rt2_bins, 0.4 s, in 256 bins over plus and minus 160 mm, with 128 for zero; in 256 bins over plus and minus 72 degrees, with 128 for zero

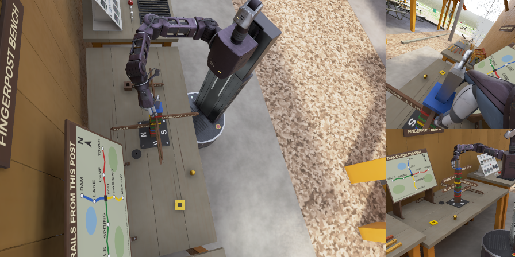R 551 1 383, -25 15 -96, 51 86 0, 68, tips 13 -1 104, 20 79 105, 5 79 105, -9 34 52, -19 34 46. Base. Camera 855 346 1303, -38 -15 -91, -74 65 20

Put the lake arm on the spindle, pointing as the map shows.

0 146 116 148 128 128 127 43 128 129 128 128 128 128 128 128 128 128 128 130 129 128 130 128 128 128
